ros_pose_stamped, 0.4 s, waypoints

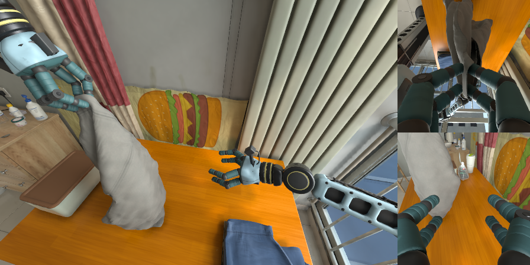R 456 -13 340, 31 89 -35, 94 -33 0, 69, tips 19 -43 131, 19 43 131, -19 43 131, -19 -43 131. L 392 314 586, 0 -37 -93, 100 0 0, 0, tips 18 10 129, 19 -7 128, -19 -8 129, -19 8 129. Base. Head 8 40. Camera 138 13 749, 76 11 -64, 14 -99 0
right_pose: {position: {x: 0.4560, y: -0.0130, z: 0.3398}, orientation: {x: -0.669, y: -0.475, z: -0.465, w: 0.333}}
right_gripper: {position: 0.0692}
right_thumb: {thumb_x: 0.0186, thumb_y: -0.0428, thumb_z: 0.1308}
right_index: {index_x: 0.0186, index_y: 0.0426, index_z: 0.1310}
right_middle: {middle_x: -0.0186, middle_y: 0.0427, middle_z: 0.1308}
right_ring: {ring_x: -0.0186, ring_y: -0.0427, ring_z: 0.1311}
left_pose: {position: {x: 0.3920, y: 0.3137, z: 0.5855}, orientation: {x: 0.696, y: 0.693, z: -0.133, w: 0.133}}
left_gripper: {position: 0.0003}
left_thumb: {thumb_x: 0.0185, thumb_y: 0.0099, thumb_z: 0.1288}
left_index: {index_x: 0.0186, index_y: -0.0066, index_z: 0.1279}
left_middle: {middle_x: -0.0186, middle_y: -0.0084, middle_z: 0.1288}
left_ring: {ring_x: -0.0186, ring_y: 0.0080, ring_z: 0.1288}
base: {forward: 0.0000, left: 0.0000, turn_left: 0.000}
head: {pan: 0.139, tilt: 0.697}

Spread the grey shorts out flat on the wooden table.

right_gripper: {position: 0.0698}
right_thumb: {thumb_x: 0.0186, thumb_y: -0.0426, thumb_z: 0.1308}
right_index: {index_x: 0.0186, index_y: 0.0430, index_z: 0.1310}
right_middle: {middle_x: -0.0186, middle_y: 0.0431, middle_z: 0.1308}
right_ring: {ring_x: -0.0186, ring_y: -0.0431, ring_z: 0.1311}
left_pose: {position: {x: 0.3923, y: 0.3117, z: 0.5895}, orientation: {x: 0.652, y: 0.733, z: -0.129, w: 0.144}}
left_gripper: {position: 0.0000}
left_thumb: {thumb_x: 0.0186, thumb_y: -0.0080, thumb_z: 0.1197}
left_index: {index_x: 0.0186, index_y: 0.0182, index_z: 0.1127}
left_middle: {middle_x: -0.0186, middle_y: 0.0183, middle_z: 0.1125}
left_ring: {ring_x: -0.0186, ring_y: -0.0191, ring_z: 0.1115}
base: {forward: -0.0002, left: 0.0000, turn_left: 0.000}
head: {pan: 0.137, tilt: 0.697}
